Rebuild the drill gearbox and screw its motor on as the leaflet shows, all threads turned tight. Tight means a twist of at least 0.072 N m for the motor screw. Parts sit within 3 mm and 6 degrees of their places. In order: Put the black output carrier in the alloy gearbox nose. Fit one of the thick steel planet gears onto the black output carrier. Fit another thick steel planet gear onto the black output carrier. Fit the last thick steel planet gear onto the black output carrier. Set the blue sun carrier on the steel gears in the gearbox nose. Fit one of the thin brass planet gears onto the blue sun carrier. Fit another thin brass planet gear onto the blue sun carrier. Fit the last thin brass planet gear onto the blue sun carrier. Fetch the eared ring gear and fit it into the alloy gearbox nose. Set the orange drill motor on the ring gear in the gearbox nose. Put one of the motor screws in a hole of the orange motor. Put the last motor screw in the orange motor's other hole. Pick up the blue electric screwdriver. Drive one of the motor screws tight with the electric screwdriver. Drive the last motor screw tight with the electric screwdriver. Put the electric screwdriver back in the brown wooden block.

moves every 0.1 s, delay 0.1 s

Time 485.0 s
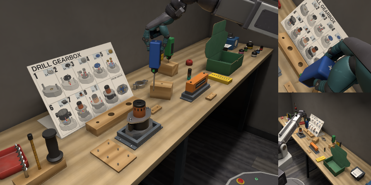C529 R514569465501600500405501530036t515520622i524571623m505571623r492529564l483531557e566526460

R485494457
R487495460
R489498467500499500500
R491501475
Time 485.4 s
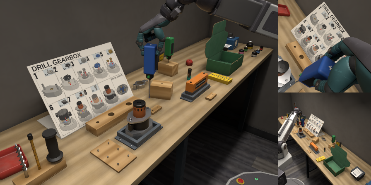C529 R508567446502600500405501530036t515520622i524571623m505571623r492529564l483531557e559523444

R494506486
R498509495
R500506500
R500501501
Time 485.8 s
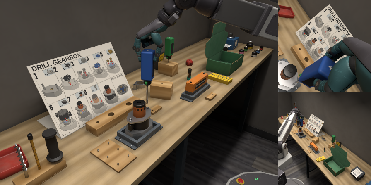C529 R506570441502600500405501530036t515520622i524571623m505571623r492529564l483531557e557525438

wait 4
R500498502
hold
hold
hold
R501500502t504540483
R501502502
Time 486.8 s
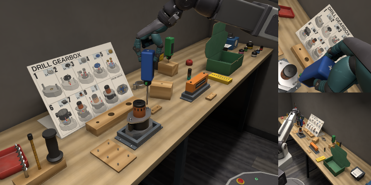C529 R506570441501600500405501530036t515520622i524571623m505571623r492529564l483531557e557526438

R501504502
R501504501
R501502501
hold
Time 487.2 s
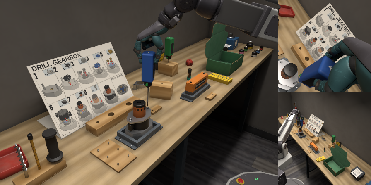C529 R506571441501600500405501530036t514520622i524571623m505571623r492529564l483531557e557527438

R500502502
R500504502
R500504501
hold
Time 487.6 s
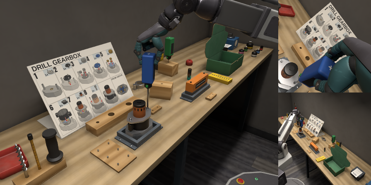C529 R507573441501600500405501530036t514520622i524571623m505571623r492529564l483531557e558528438

R500499501
hold
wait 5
R500502502
R500504502
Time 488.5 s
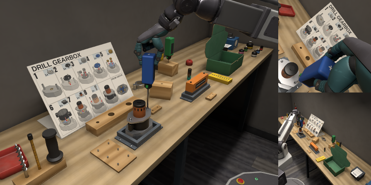C529 R507573441501600500405501530036t514520622i524571623m505571623r492529564l483531557e558529438

R499505501
R499505501500501499500
R499506501
hold
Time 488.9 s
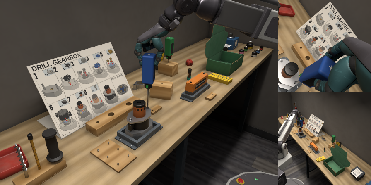C529 R507573441501600500405501531036t514520622i524570623m505571623r492529564l483531557e557529438

hold
R500506502
hold
hold
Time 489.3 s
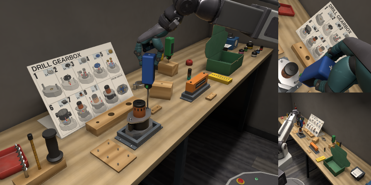C529 R507573441501600500405501531036t514520622i524570623m505571623r492529564l483531557e557529438

hold
R499506501
R499506501500501500500
R500506502
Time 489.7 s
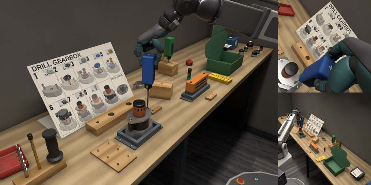C529 R507574441501600500405501531036t514520622i524570623m505571623r492529564l483531557e557529438

R500506502
hold
hold
hold
